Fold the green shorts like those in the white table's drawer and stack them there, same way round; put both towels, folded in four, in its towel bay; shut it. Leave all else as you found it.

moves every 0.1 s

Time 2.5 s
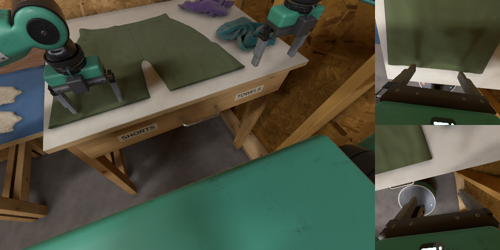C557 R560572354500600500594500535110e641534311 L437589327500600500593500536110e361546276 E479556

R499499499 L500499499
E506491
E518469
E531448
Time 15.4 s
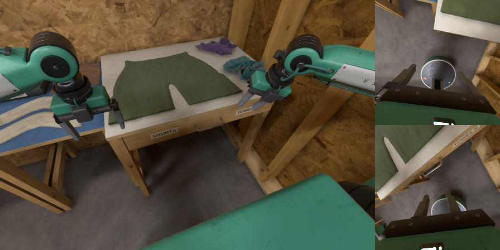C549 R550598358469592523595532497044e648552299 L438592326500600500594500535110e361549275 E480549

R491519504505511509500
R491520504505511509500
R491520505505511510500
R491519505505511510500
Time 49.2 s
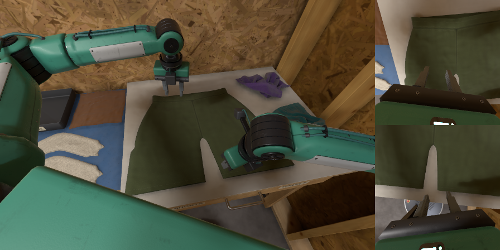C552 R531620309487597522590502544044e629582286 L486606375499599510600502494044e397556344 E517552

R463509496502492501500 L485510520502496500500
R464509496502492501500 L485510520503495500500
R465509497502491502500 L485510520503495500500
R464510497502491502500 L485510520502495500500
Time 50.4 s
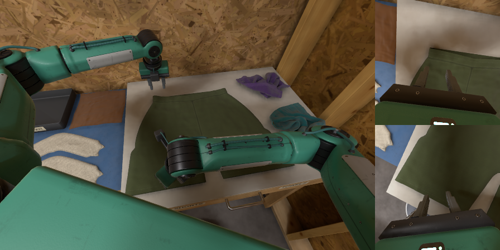C552 R483634306476595522567500574044e588594306 L465622403497598519599500516044e391562339 E517552

R469508494 L490511513501497500500
R475508493 L495513506501499500500
R477507492500500501500 L499514503e502503501
R477506492 L498514503
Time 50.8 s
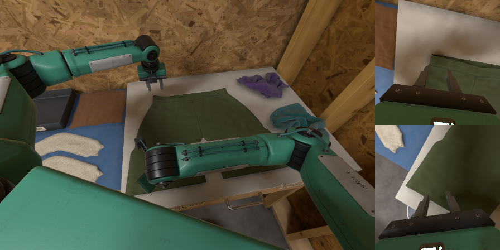C552 R470638303474594522564500577044e575597307 L462628408497598520598500518044e391564339 E517552

R476506492 L498514503
R476507492e476502500 L497514502
R476507492 L497514503
R476507492 L497514503
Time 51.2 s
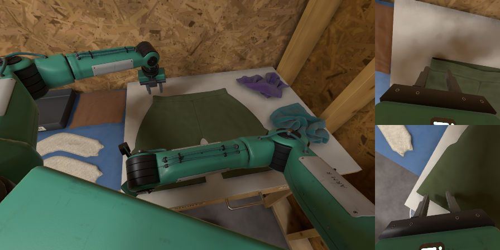C552 R459642300474594522564500577044e564599307 L460635410497598520598500518044e392566339 E517552

R476507492 L498515502
R478506493 L498513502
R487503495 L498508501
hold
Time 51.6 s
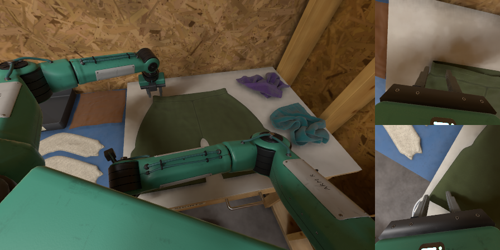C552 R450645298474594522564500577044e555601306 L459641411497598520598500518044e393569339 E517552

hold
hold
hold
hold
L501497498
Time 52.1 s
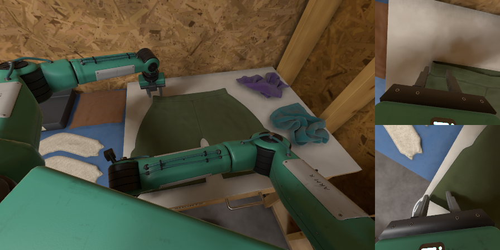C552 R450644298474594522564500577044e555601306 L459641411497598520598500518044e392569340 E517552

R502500498
hold
R501499499
hold
hold
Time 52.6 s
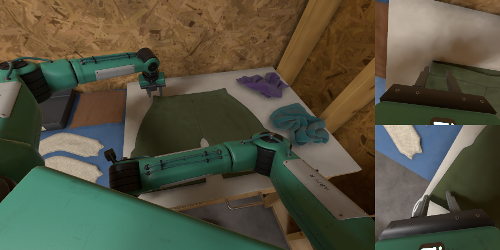C552 R451645298474594522564500577044e555601306 L459641411497598520598500518044e392569340 E517552

R501502499 L500503498
R501504499 L500507498
R501505499 L501509499
R500505499 L501509499
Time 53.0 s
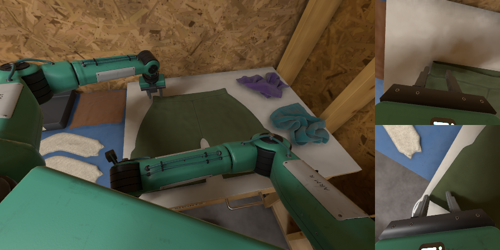C552 R451646298474594521564500577044e556602306 L459644411497598521598500518044e393570340 E517552

R500505499 L500510498
R501505499 L500509498
R501506499 L501509499
R501505499 L501508499
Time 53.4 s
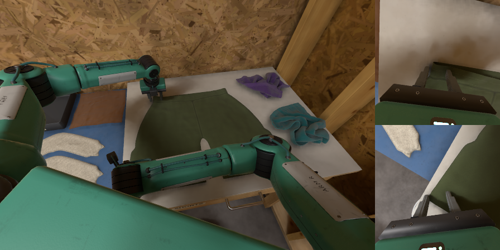C552 R451649298473594522564500577044e556603305 L459648411497598520598500518044e393572340 E517552

L501505499
R501504499
hold
hold
R502503500500499499490 L502502499500500501491
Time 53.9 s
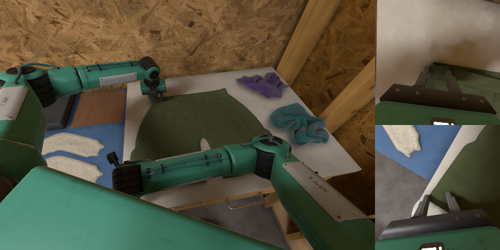C552 R450649298473594522564500577044e556603305 L459649411497598521598499518043e393573340 E517552

R503503502 L504502499
R503504502500500500500
L501502499
hold
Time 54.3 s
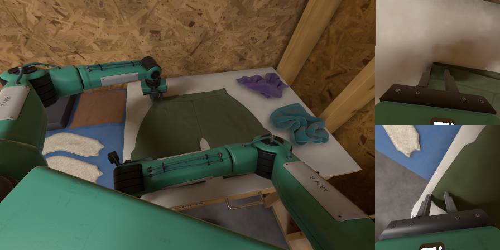C552 R451649299473594522563500578034e557603306 L460649412496598521598500518034e394573341 E517552

hold
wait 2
R503503502500500499490 L502502499500500500490
R504503503 L504502500
R503504502
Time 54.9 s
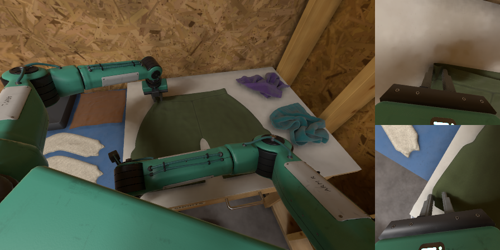C552 R452649299473594521563500578024e557603306 L461649412497598521598499518024e395573341 E517552

hold
hold
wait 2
R503503502500501500490 L502502499499500501490
R504503503 L503502499
